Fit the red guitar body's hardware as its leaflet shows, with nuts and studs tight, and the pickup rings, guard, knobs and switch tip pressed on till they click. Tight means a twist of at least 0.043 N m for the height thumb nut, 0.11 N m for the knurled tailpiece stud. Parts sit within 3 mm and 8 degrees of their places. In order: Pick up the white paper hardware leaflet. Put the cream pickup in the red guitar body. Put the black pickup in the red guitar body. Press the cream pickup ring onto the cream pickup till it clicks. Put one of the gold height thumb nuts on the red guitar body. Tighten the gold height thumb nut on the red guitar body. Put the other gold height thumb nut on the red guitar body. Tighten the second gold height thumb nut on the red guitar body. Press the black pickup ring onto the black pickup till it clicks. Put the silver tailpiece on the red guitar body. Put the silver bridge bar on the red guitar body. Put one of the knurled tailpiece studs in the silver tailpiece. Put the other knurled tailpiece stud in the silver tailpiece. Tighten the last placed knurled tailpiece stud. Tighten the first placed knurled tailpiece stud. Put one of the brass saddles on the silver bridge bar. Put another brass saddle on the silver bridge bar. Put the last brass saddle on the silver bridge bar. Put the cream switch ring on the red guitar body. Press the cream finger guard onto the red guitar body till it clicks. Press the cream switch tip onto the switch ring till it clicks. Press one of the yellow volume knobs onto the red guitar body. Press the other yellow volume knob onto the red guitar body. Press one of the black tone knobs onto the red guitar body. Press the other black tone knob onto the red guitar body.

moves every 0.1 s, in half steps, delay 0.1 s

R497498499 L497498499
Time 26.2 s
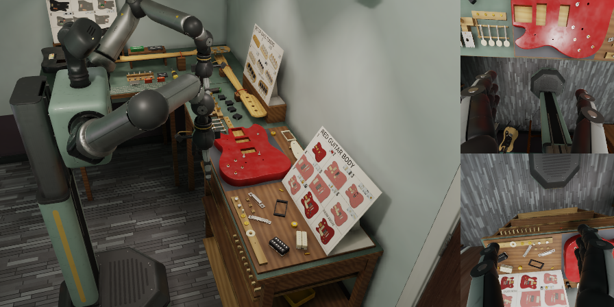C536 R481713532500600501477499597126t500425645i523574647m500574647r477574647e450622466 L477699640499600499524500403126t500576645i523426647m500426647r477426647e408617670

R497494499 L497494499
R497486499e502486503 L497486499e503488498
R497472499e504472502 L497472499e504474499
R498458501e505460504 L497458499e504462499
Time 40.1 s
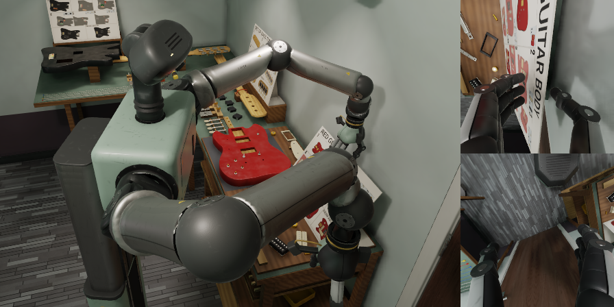C536 R552676377500600500508500600126t500425645i523574647m500574647r477574647e493588332 L609715544500600500597500525041t500531645i523472647m500472647r477472647e537619551

Lt500495500i500505500m500505500r500505500
Lt500495500i500505500m500505500r500505500
Lt500495500i500505500m500505500r500505500
Lt500495500i500505500m500505500r500505500
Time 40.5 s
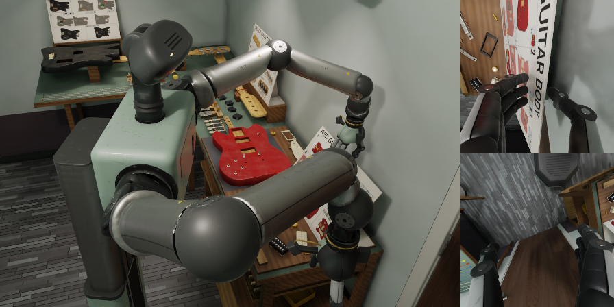C536 R552676377500600500508500600126t500425645i523574647m500574647r477574647e493588332 L609715544500600500597500525030t500525645i523478647m500478647r477478647e537619551

L497498499t500495500i500505500m500505500r500505500
Lt500495500i500505500m500505500r500505500
Lt500495500i500505500m500505500r500505500
Lt500495500i500505500m500505500r500505500
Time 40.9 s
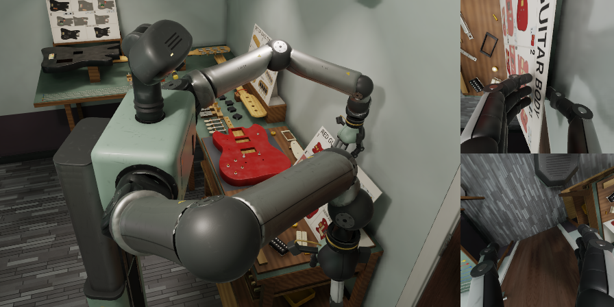C536 R552676377500600500508500600126t500425645i523574647m500574647r477574647e493588332 L609715544500600500597500525018t500520645i523484647m500484647r477484647e537619550

Lt500495500i500505500m500505500r500505500
Lt500495500i500505500m500505500r500505500
Lt500495500i500505500m500505500r500505500
Lt500495500i500500499m500501500r500505500
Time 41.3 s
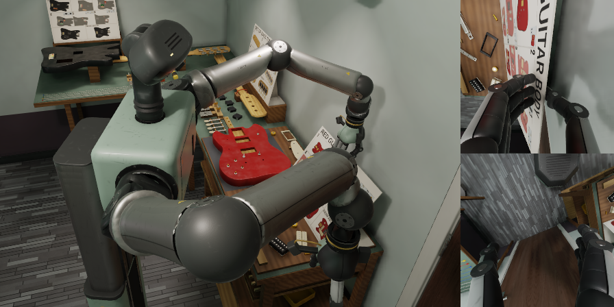C536 R552676377500600500508500600126t500425645i523574647m500574647r477574647e493588332 L609715544500600500597500525008t500514645i523489647m500489647r477489647e537619550

Lt500495498i500503499m500503499r500503499
Lt500485493i500509496m500509496r500508496
Lt500476486i500515494m500515493r500514493
L497498499500498500500t500474484i500516493m500516492r500515492
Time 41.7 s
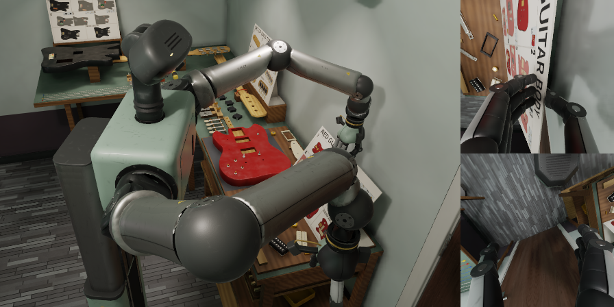C536 R552676377500600500508500600126t500425645i523574647m500574647r477574647e494588332 L609715544500600500597500525002t500511645i523491646m500491647r477492647e537619550

L496496501t500474484i500516493m500516493r500515493
L486488497
L471480493r500515493
L452472488t500475485
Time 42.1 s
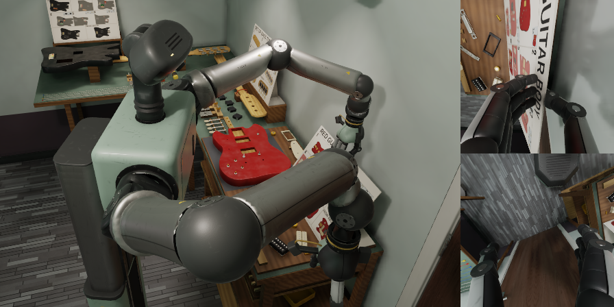C536 R553677377500600500508500600126t500425645i523574647m500574647r477574647e493588332 L607714543499600500597501526000t500510644i523492646m500492646r477492646e537619551

L434468483
L425468480
L425468480
L436466482
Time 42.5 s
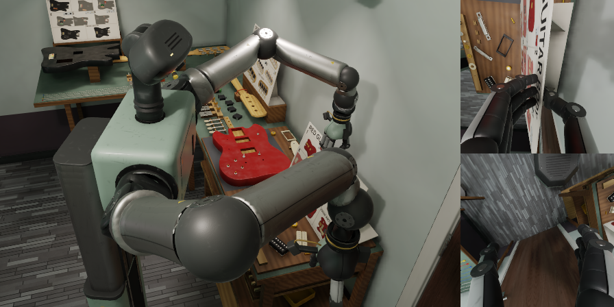C536 R552676377500600500508500600126t500425645i523574647m500574647r477574647e493588332 L593708540500600500597500526000t500509643i523493646m500493646r477493646e527614562

L452458486
L473438491t500478488r500515493
L486416497e486452490
L487400502500498500500e480436484
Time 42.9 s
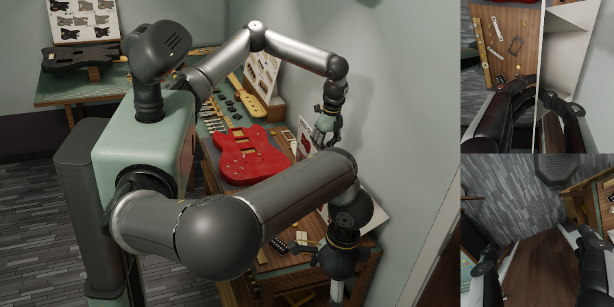C536 R552676377500600500508500600126t500425645i523574647m500574647r477574647e494588333 L585697538500600500597500526000t500507642i523492646m500493646r477493646e520611568

L476402506502494499500e471434488
L444432517501478497500e449464521
L416472529501464494500t500479488i500515493m500516492e432500554
L401492536503458493500e424512559
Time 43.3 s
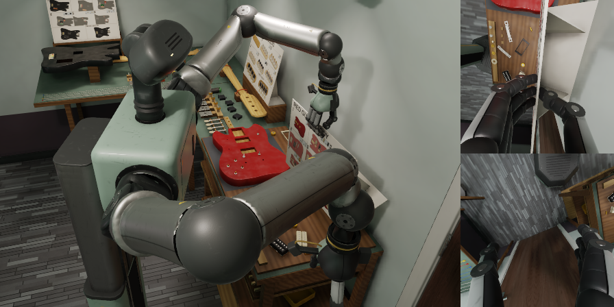C536 R552677376500600500508500600126t500425645i523574647m500574647r477574647e494588332 L577681540502600500593498537000t500507643i523493646m500493646r477493646e512599569

L404496532504458495500e425504546
L420498521503466498500e440498529
L442498507503474498500e459496517
L471498500e482494505
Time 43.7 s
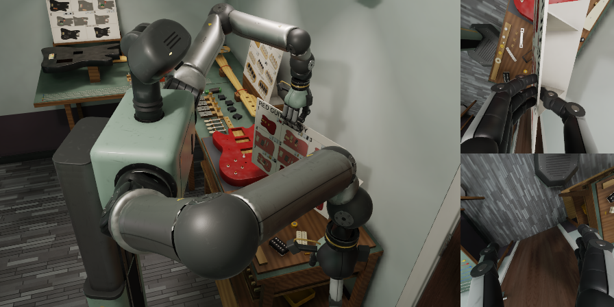C536 R552676377500600500508500600126t500425645i523574647m500574647r477574647e494588333 L560681546505600503581494559000t500508643i523492646m500493646r477493646e495602581

L489498498502496499500e494494499
hold
hold
hold
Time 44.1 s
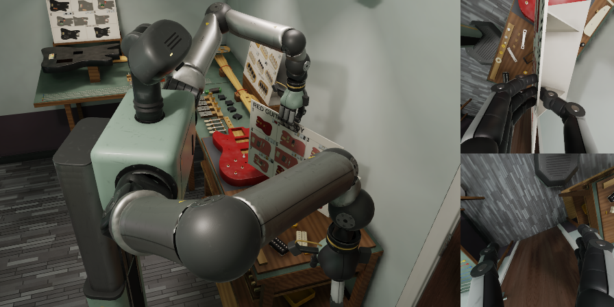C536 R553677377500600500508500600126t500425645i523574647m500574647r477574647e494588333 L557681546505600504577493564000t500508643i523492646m500493646r477493646e492601582

hold
B500502504
Lt500480489r500516492 B499508515
B497517530
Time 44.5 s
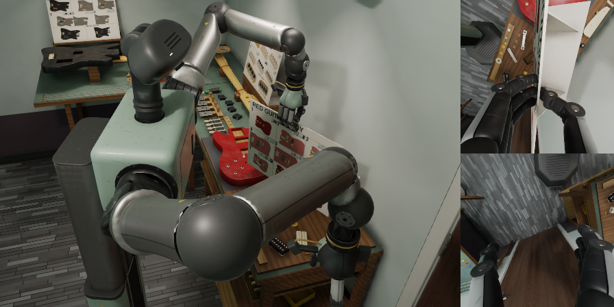C536 R553676378500600500507500600126t500425645i523574647m500574647r477574647e494588333 L556681547505600504576493564000t500508643i523492646m500493646r477493646e491601582

B494525544
B492532556
B492536565
B491539570
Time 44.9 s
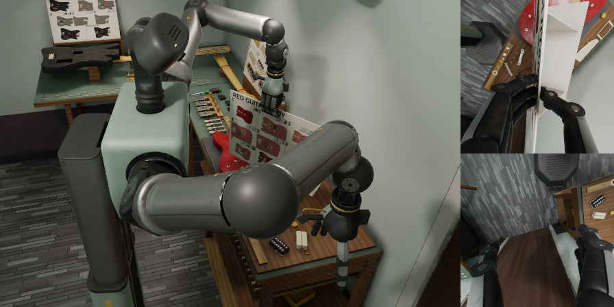C536 R561677406500600500493500600126t500425645i523574647m500574647r477574647e507588350 L539681574504600505567493574000t500508643i523493646m500493646r477493646e473602597

B491539570
B491537567
B492531558
B494525547
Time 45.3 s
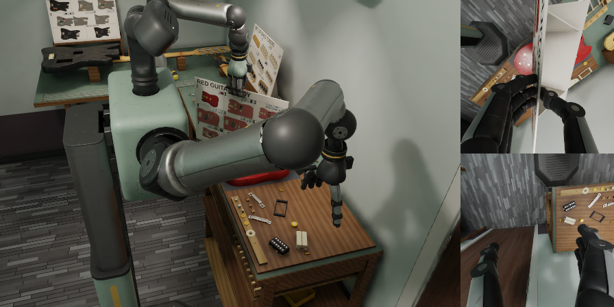C536 R563676450500600500473501596126t500425645i523574647m500574647r477574647e523588383 L508681609503600505550494586000t500508643i523493646m500493646r477493646e439601618

B496518533
B498510518
B500505509
B503508515
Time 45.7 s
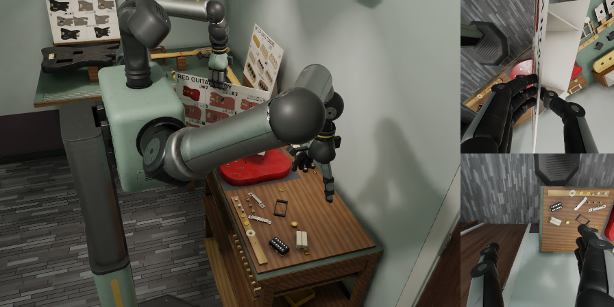C536 R562676466501600500465501594126t500425645i523574647m500574647r477574647e528588400 L493681621503600506542493590000t500508643i523493646m500493646r477493646e420601625

B506517531
B508526546
B509532557
B510537565
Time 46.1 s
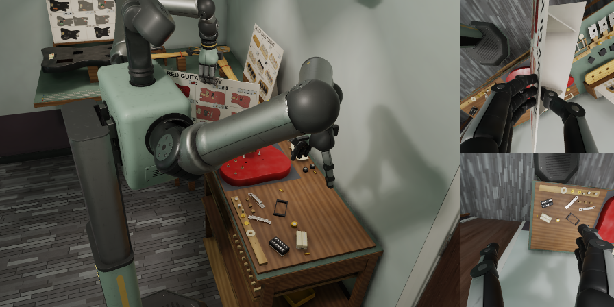C536 R564677487500600501455499589126t500425645i523574647m500574647r477574647e535588416 L480680633502600507533493594000t500508643i523492646m500493646r477493646e408601630

B510540570
Lt500480489i500516492m500516491r500516491 B510540570
B509536565
L501492490 B508531557
